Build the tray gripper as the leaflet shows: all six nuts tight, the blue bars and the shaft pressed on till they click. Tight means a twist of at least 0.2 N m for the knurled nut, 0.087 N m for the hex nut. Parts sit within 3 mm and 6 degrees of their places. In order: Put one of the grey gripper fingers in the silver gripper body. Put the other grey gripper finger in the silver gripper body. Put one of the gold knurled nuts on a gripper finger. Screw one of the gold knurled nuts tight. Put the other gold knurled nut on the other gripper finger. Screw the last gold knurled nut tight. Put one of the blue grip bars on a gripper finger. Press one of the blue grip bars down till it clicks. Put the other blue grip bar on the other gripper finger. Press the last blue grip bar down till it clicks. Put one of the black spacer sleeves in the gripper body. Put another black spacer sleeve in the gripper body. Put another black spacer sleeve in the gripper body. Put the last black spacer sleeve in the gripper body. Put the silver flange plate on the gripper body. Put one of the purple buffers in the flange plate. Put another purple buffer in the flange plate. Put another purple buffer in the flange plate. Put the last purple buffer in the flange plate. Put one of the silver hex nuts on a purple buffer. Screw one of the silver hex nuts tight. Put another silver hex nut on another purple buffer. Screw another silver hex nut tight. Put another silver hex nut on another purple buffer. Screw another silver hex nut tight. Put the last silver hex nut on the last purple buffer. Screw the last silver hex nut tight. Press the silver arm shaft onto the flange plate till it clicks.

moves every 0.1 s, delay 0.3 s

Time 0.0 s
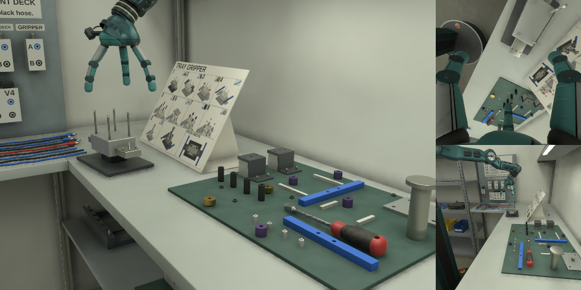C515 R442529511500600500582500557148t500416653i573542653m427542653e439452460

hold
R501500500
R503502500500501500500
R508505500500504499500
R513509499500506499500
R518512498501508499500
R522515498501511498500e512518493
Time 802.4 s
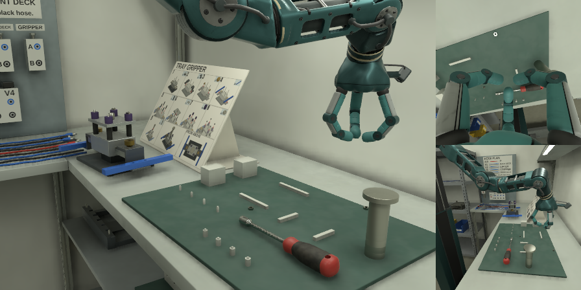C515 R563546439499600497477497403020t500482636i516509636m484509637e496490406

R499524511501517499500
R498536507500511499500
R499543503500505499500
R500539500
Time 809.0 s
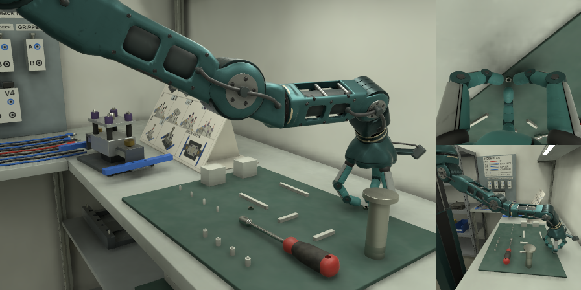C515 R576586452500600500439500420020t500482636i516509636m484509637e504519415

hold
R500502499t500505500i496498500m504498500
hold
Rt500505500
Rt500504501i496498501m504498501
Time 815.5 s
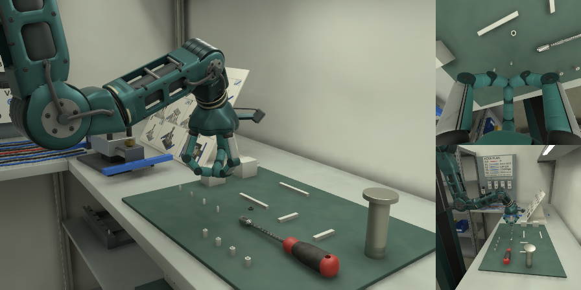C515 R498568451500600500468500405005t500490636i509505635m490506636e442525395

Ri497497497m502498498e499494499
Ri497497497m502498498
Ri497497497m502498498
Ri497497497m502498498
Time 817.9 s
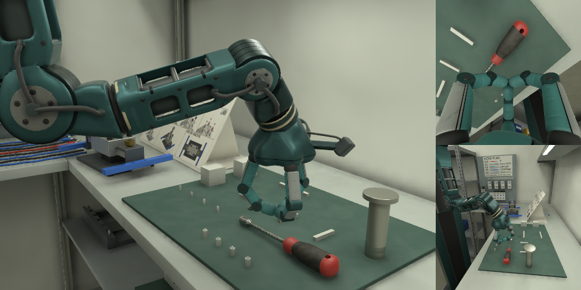C515 R524568399500600500425501434005t500489636i509505635m490506636e445519380

Ri499498498m502498498 B500500435
Ri498498498m502498498 B500500443
Ri498498498m502498498 B500500452
R500500501i498498499m502498498 B500500461
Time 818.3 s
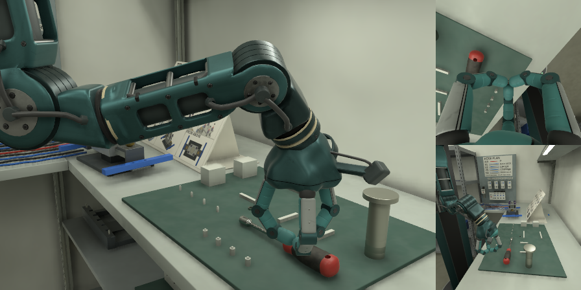C515 R526568375500600500412501452005t500489636i509505635m490506636e445519374

Ri498498499m502497498 B500500472
Rt500502499i498498499m502497498 B500500483
R500500501i498498499m502497499 B499500493
Ri498498498m502497498 B491500499
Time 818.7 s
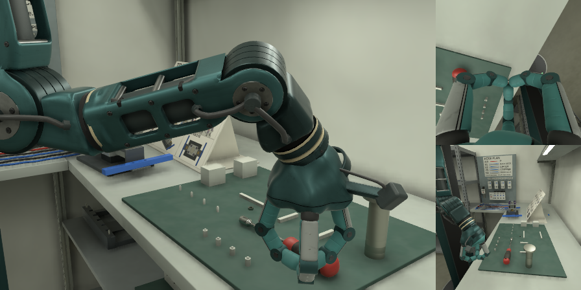C515 R524568361501600500407501464005t500489636i509505635m490506636e444519370

Ri498497498m502497498 B477500501
Ri498497498m502497498 B462500501
R495497502i498497498m502497497 B450500501
Ri498497498m502497497 B442500501
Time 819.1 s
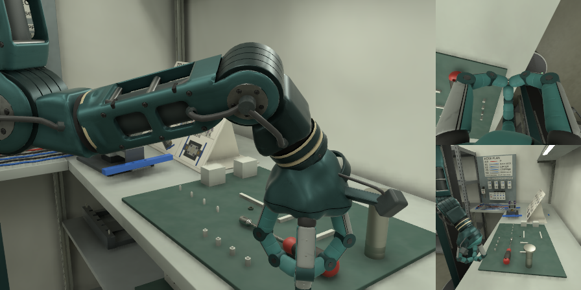C515 R523568359500600500406500466005t500489636i509505636m490506636e443519369

Ri498497498m502497497 B438500500
Ri498497498m502497498 B440500500
Ri498497498m502497498 B447500500
Ri498497498m502497498 B457500500
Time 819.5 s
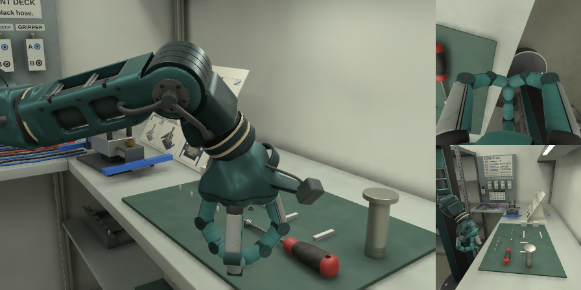C515 R502567367501600500406500466005t500489636i509505636m490506635e425519376

Ri498497498m502497498 B471500500
Ri498497498m502497498 B486500501
Ri498497498m502497498 B497500505
Ri498497498m502497498 B501500513
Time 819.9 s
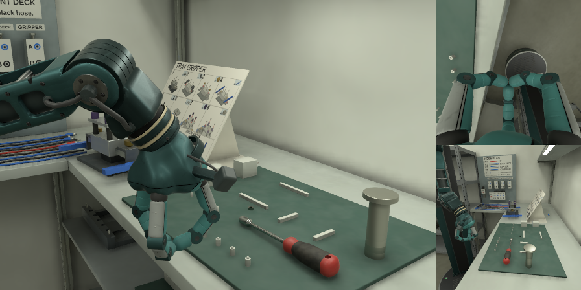C515 R482567375501600500406501466005t500489636i509505636m490506635e404519384

Rt500502498i498497498m502497498 B501500524
R500500501i498497498m502497498 B501500536
Ri498497498m502497498 B500500545
R498499502i498497498m502497498 B500500554
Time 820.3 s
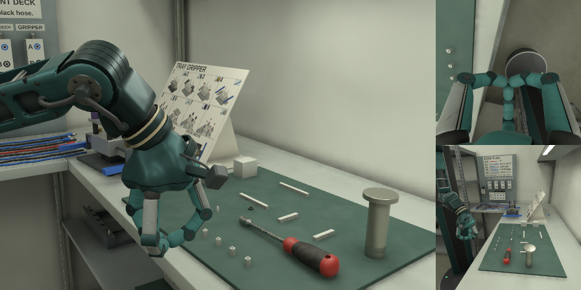C515 R482568377501600500407501464005t500489636i509505636m490506635e401519385

R500500501500499500500i498497498m502497498 B500500562
Ri498497498m502497498 B500500570
Ri498497498m502497498 B500500575
Ri498497498m502497498 B500500579
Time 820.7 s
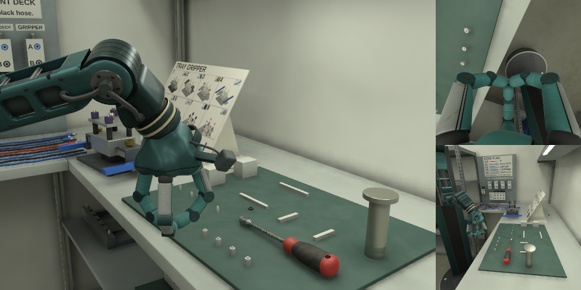C515 R483567393501600500412501452005t500489636i509505636m490506635e402519389

R499499501i498497498m502497498 B500500582
Ri498497498m502497498 B500500584
Ri498497498m502497498 B500500584
Ri498497498m502497498 B500500583
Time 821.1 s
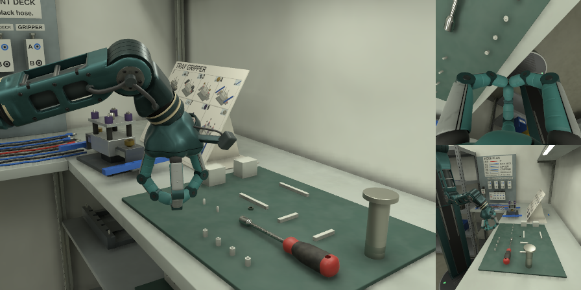C515 R481568416500600500426500433005t500489636i509505636m490506635e403519395

Ri498497498m502497498 B500500580
Ri498497498m502497498 B500500576
Ri498497498m502497498 B500500571
Ri498497498m502497498 B500500564
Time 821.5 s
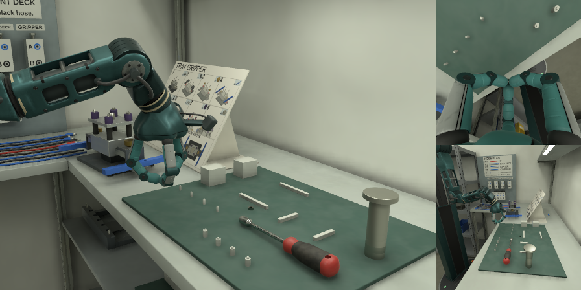C515 R472567442500600500444500417005t500489636i509505636m490506635e402519402

Ri498497498m502497498 B500500555
R500500499i498497498m502497498 B500500547
Ri498497498m502497498 B500500537
R501500499i499497498m502497498 B500500527
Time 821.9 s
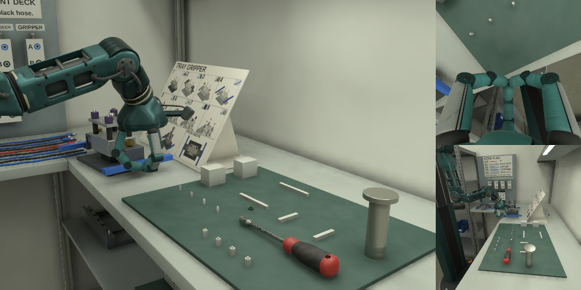C515 R461567460500600500461500408005t500489636i509505636m490506635e399519407

Ri499497498m501497498 B500500516
R501500499500501500500i499497498m501497498
Ri499497499m501497499
Ri499497499m501497499
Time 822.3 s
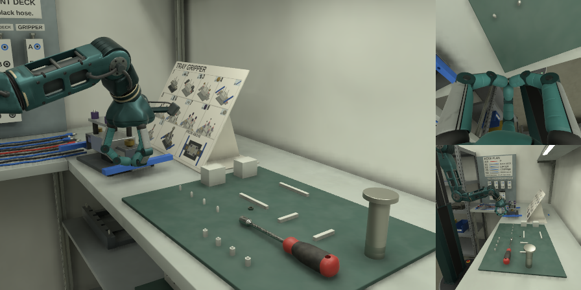C515 R454568468500600500471500404005t500489635i509505635m490506635e398519410

Ri499497499m501497499
Ri499497498m501497498
Ri499497498m501497498
Ri499497498m501497498
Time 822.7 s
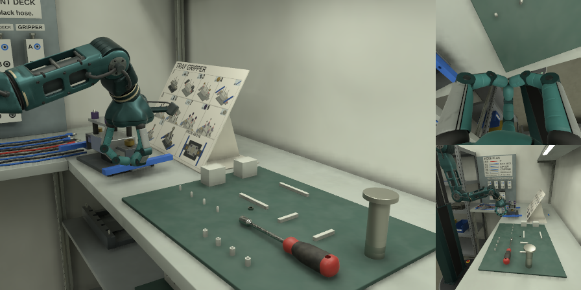C515 R454567468500600500470500405005t500489635i509505635m490506635e398519410

Ri499497499m501497499
Ri499497499m501497499
Ri499497499m501497499
Rt500503499i498497499m502496499
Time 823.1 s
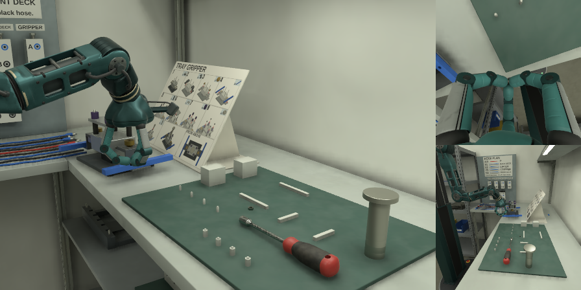C515 R454568468500600500470500405005t500489635i509505635m490506635e398519410

R497495505500498500500i498497498m502496499
R494489512500496500500i498497498m502496499
R488480522500493500500i498497498m502496498
R483471531500490500500i498497498m502496498
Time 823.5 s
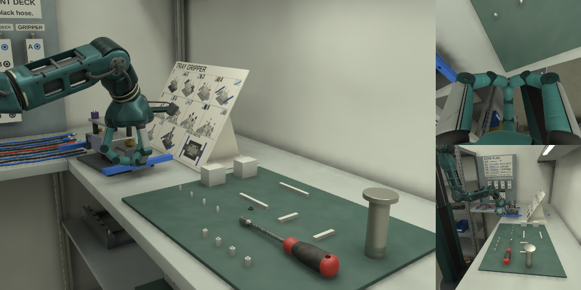C515 R454567468500600500470500405005t500490636i509505636m490506636e398519410

R479466536500488501500i498497498m502496498
R476465537500486501500i498497498m502496498
R475469534500484501500i498497498m502496498
R476474530500482501500i498497498m502496497
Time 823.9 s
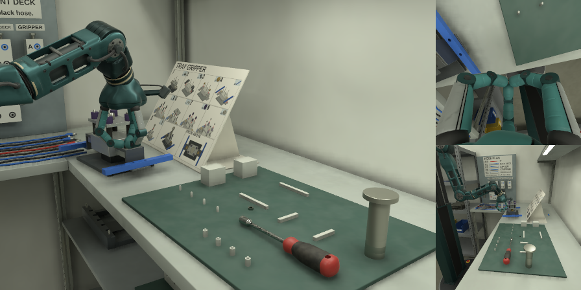C515 R448558479501600500482500402005t500490636i509505636m490506636e400518414

R479480525499481501500i498497498m502496497
R482485520499480500500i498497498m502496497
R484490516500480500500i498497498m502496498
R486492513500481500500i498497498m502496498
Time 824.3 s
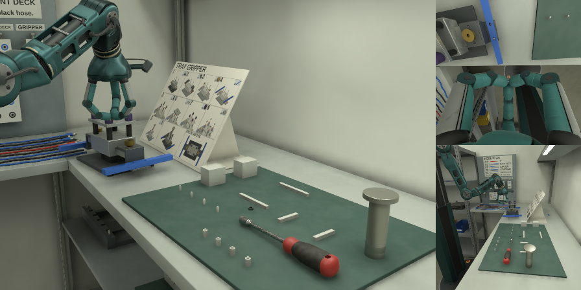C515 R438546492500600500505500400005t500490636i509505636m490506636e405516424

R488494511499481500500i498497498m502496498
R490496510499481500500i498497498m502496497
R491497510500480500500i498497498m502496497
R492498510501480500500i498497498m502496497
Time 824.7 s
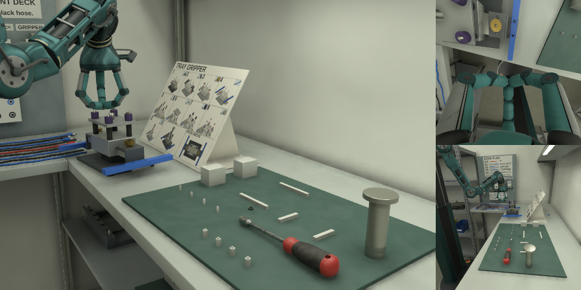C515 R432542499501600499533498405005t500490636i509505636m490506636e407514431

R493499509501481500500i498497498m502496498
R493499509501481500500i498497498m502496498
R494499509501481500500i498497498m502496498
R495499509502481499500i498497498m502496497
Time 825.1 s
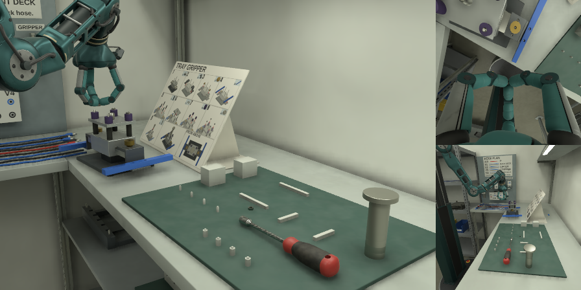C515 R428541503502600499558498419005t500490636i509505636m490506636e408511436

R496499509503481498500i498497498m502496497
R497499510504481497500i498497498m502496497
R498500510504481497500i498497498m502496498
R498500510505482497500i498497498m502496498
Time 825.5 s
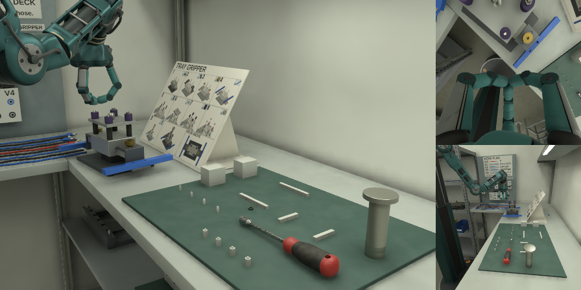C515 R426540507503600502578499438005t500490636i509505636m490506636e410509441

R499500511507482496500i498497498m502496498
R500500511507483495500i498497498m502496498
R501500511507483495500i498497498m502496497
R501500512508483494500i498497498m502496497
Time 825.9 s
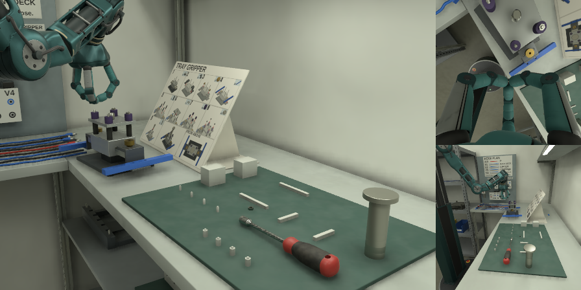C515 R425540511506599510592498461005t500490636i509505636m490506636e410508444

R502500512509484493500i498497498m502496497
R502500512508484493500i498497498m502496498
R502500513508484493500i498497498m502496498
R503500514508484492500i498497498m502496498
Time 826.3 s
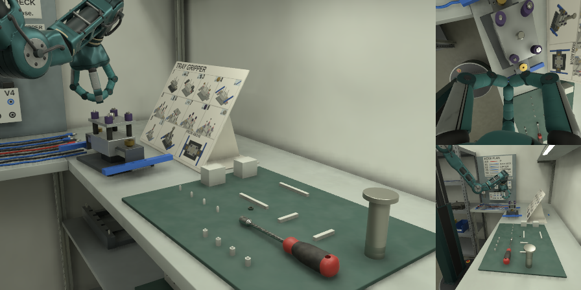C515 R426540517510597523598493484005t500490636i509505636m490506636e410507445

R504500514507484491500i498497498m502496498
R504500515506484491500i498497498m502496498
R504501516505484491500i498497498m502496498
R505502517505484490500i498497498m502496497
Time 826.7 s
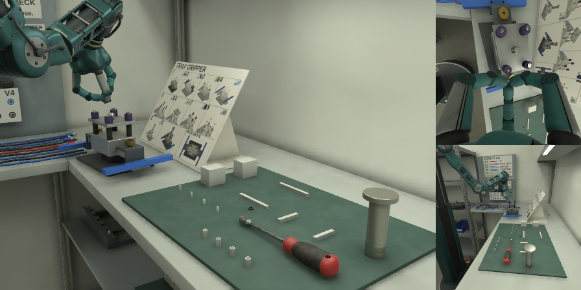C515 R427540522514592537598483506005t500490636i509505636m490506636e410507446

R505502517503484490500i498497498m502496497
R505502518501483490500i498497498m502496497
R505502518500483490500i498497498m502496498
R505503517499483490500i498497498m502496498
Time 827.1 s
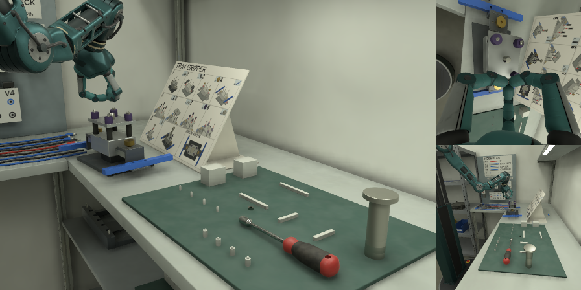C515 R429541529517587547591469526005t500490636i509505636m490506636e410505449

R505503516497484491500i498497498m502496498
R504502515496484491500i498497498m502496498
R503501512496483491500i498497498m502496498
R502501510496483491500i498497498m502496497
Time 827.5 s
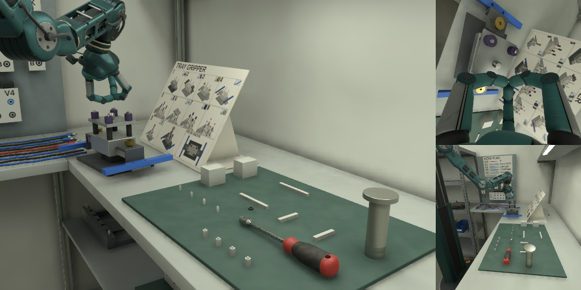C515 R431542537517585550577457547005t500490636i509505636m490506636e411500455

R501500508496483491500i498497498m502496497
R501499507496484491500i498497498m502496497
R501499505497484491500i498497498m502496498
R501500503497483491500i498497498m502496498
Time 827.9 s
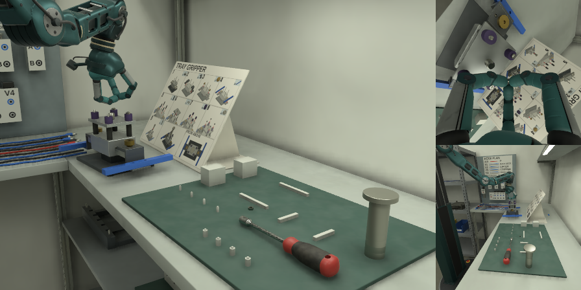C515 R432543542515586549557452567005t500490636i509505636m490506636e412493463

R500500502496483491500i498497498m502496498
R500500501496483491500i498497498m502496498
R499499501496483492500i498497498m502496498
R499500500495483492500i498497498m502496498
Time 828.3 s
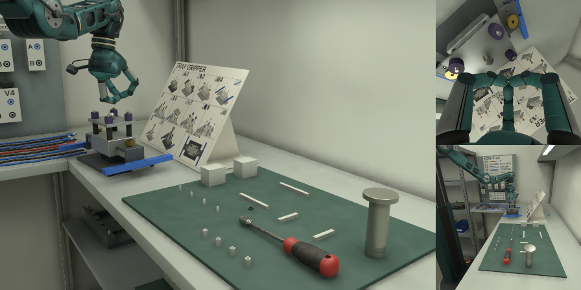C515 R433543544514586548533450580005t500490636i509505636m490506636e411490467

R499500499494483493500i498497498m502496497
R499501498493483494500i498497498m502496497
R499500498492483494500i498497498m502496497
R499499498492484495500t500502498i498497498m502496498
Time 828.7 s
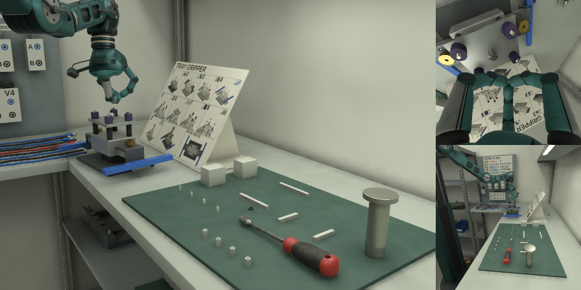C515 R432543544513588546506453588005t500490636i509505636m490506636e409487469

R498499497491484496500i498497498m502496498
R498498496490484496500i498497498m502496498
R498498495490483497500i498497498m502496498
R498498495490483498500i498497498m502496498
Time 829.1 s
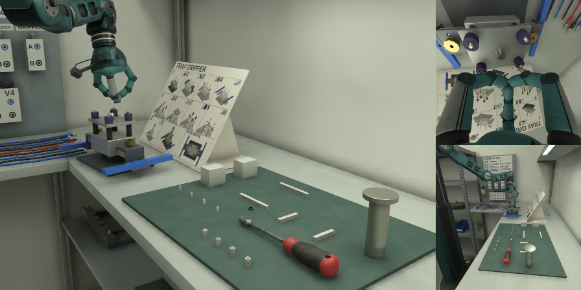C515 R432543543509592538481464591005t500490636i509505636m490506636e407484472

R498498494490483498500i498497498m502496498
R498497494491483498500i498497498m502496498
R498497494492483499500i498497498m502496498
R498498494492483499500i498497498m502496498
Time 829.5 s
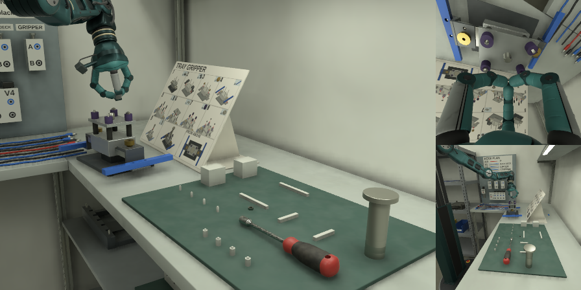C515 R431542540504596526457478588005t500490636i509505636m490506636e407479476

R498498494492482499500i498497498m502496498
R499498494493482500500i498497498m502496498
R499499495494482500500i498497498m502496498
R499500495495481500500i498497498m502496498
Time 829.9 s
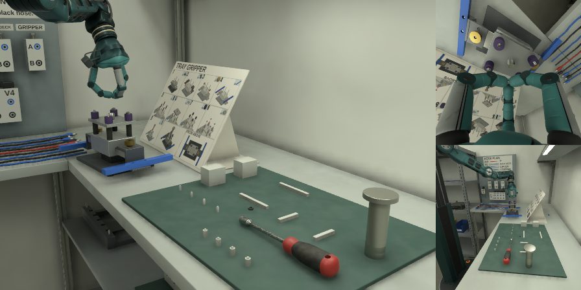C515 R430541538501599515437489576005t500490636i509505636m490506636e406476478

R498500495496481500500i498497498m502496498
R499500495497481500500i498497498m502496498
R499499496498481500500i498497498m502496498
R499500495499480500500t500502499i498497498m502496498
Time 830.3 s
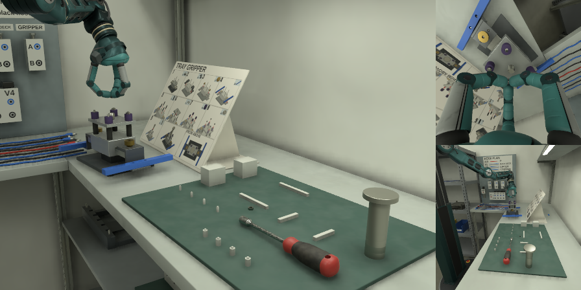C515 R429541535498600506418494557005t500490636i509505636m490506636e404477477

R499500495499480500500i498497498m502496498
R499500494499481500500i498497498m502496498
R499500495499481500500i498497498m502496498
R499500494500481500500i498497498m502496498
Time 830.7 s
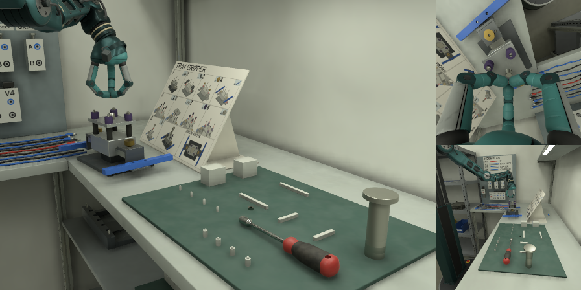C515 R429541533496600503405496532005t500490636i509505636m490506636e403484473

R499500494500480500500i498497498m502496498
R500500493500480499500i498497498m502496498
R501499494500481499500i498497498m503496498
R501498494500481499500i498497497m503496497
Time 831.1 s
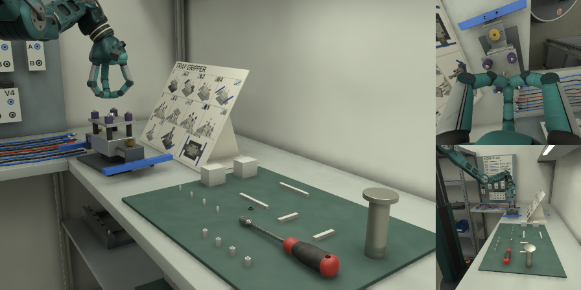C515 R428541531496600500400496505005t500490636i509505636m490506636e402491468

R501499496500486499500i498497498m502496497
Ri498496498m502496497
Ri498496498m502496497
Ri498496498m503496497
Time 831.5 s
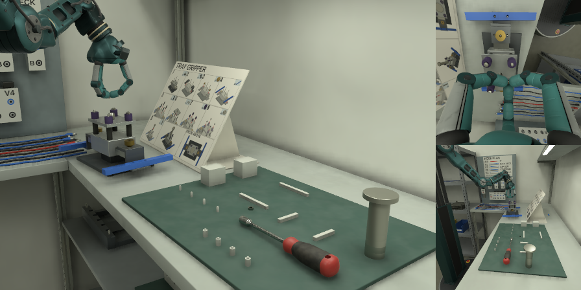C515 R429540528497600499403497477005t500490636i509505636m490506636e401496462

Ri498496498m503496498
Ri498496498m503496498
R500499499500498500500i498496498m503496497
R500499498501491500500i498496498m503496497
R500499497501484499500i498496498m503496497
